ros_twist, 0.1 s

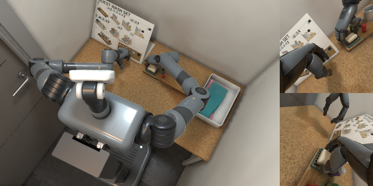R 559 -6 66, -1 0 -100, 13 99 0, 53, tips 17 11 123, 27 80 125, 6 81 125, -15 74 121. L 497 162 129, -1 0 -100, -98 19 1, 36, tips 17 -20 124, 26 -72 125, 6 -73 125, -15 -73 121. Base. Camera -107 -219 1408, 33 15 -93, 42 -91 0

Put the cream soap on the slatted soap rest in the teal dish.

right_twist: {linear: {x: 0.004, y: -0.002, z: -0.015}, angular: {x: 0.00, y: 0.00, z: 0.04}}
right_gripper: {position: 0.038}
right_thumb: {thumb_x: 0.000, thumb_y: 0.000, thumb_z: 0.000}
right_index: {index_x: 0.000, index_y: 0.000, index_z: 0.000}
right_middle: {middle_x: 0.000, middle_y: 0.000, middle_z: 0.000}
right_ring: {ring_x: 0.000, ring_y: 0.000, ring_z: 0.000}
left_twist: {linear: {x: 0.000, y: 0.000, z: 0.000}, angular: {x: 0.00, y: 0.00, z: 0.00}}
left_gripper: {position: 0.036}
left_thumb: {thumb_x: 0.000, thumb_y: 0.000, thumb_z: 0.000}
left_index: {index_x: 0.000, index_y: 0.000, index_z: 0.000}
left_middle: {middle_x: 0.000, middle_y: 0.000, middle_z: 0.000}
left_ring: {ring_x: 0.000, ring_y: 0.000, ring_z: 0.000}
cmd_vel: {linear: {x: 0.000, y: 0.000}, angular: {z: 0.00}}
